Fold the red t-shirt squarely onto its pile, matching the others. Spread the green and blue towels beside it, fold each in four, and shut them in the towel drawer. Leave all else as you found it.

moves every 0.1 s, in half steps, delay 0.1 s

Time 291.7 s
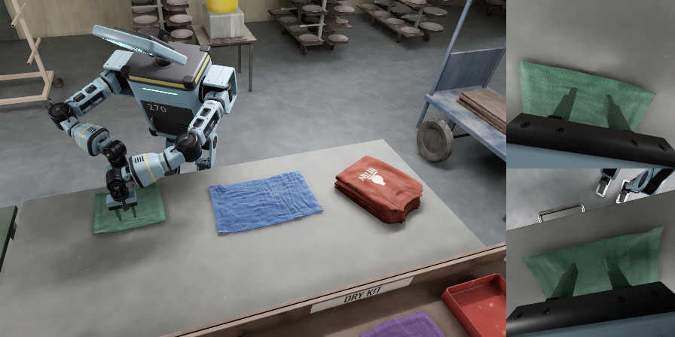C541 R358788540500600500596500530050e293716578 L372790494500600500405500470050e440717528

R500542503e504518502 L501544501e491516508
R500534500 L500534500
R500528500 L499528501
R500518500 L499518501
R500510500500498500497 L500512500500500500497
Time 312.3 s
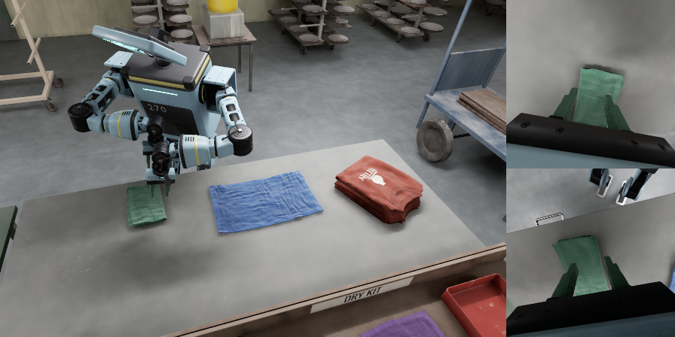C541 R392760549486599495594515530049e323703559 L407761504486599496406485470048e490702523

R489474494505500490500 L489474494503500489500
R493484496503500494500 L493482496502500493500
R499492499
L500498497
R500500500500500500500
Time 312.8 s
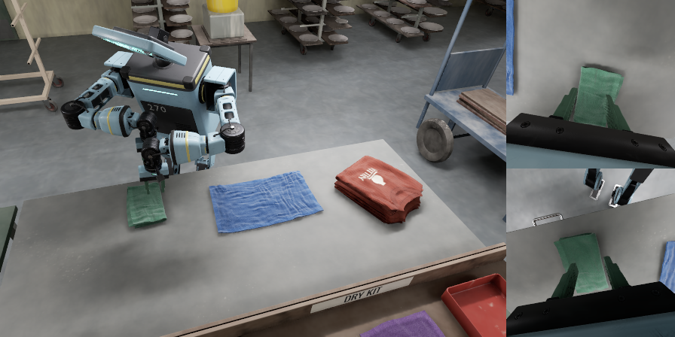C541 R390756549491600497595509531049e319702560 L405757503492600497405491469048e485699522

hold
hold
B499503502
B498506506
B496510510
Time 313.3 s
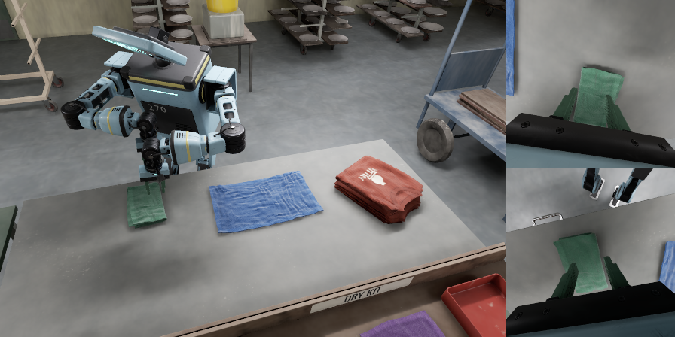C541 R392756548492600497595509531049e320702559 L407757503492600497405491469048e487699522

B494514514
B493518518
R503500500 B492521522
B490525526
B488528529
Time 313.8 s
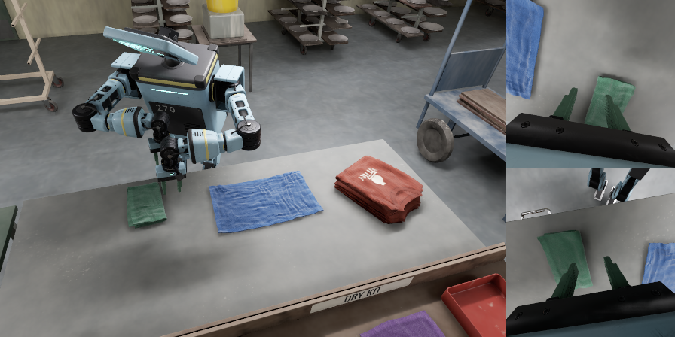C541 R409756548492600497592509538049e337702554 L427757504492600496408491462048e506699530

B487530532
B487532535
B486534536
B485535537
B484536538
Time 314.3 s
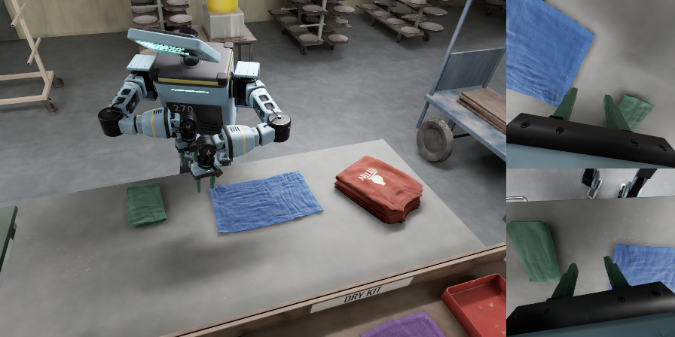C541 R439756552492600496586509550049e367702548 L463757511492600495414491450048e538699546

B484537540
B484537539
B484537539
B485536539
B486535537
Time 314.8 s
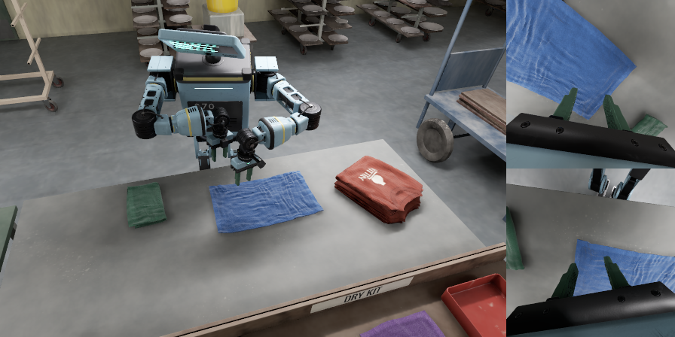C541 R472756561493600494578509563049e401702546 L502757524493600494422491438048e571699570

B486533535
B487531533
B488529531
B489526527
B490523524
